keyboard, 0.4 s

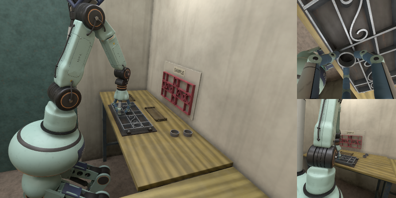R -138 466 1009, 0 100 0, 84 0 -54, 42, tips 0 -28 146, 25 15 146, -27 15 146. Base. Camera 507, 3 34 94, 100 -8 0

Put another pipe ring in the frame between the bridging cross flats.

> f2 z7 thumb 0 -30 12 index 34 21 17 middle -35 21 18
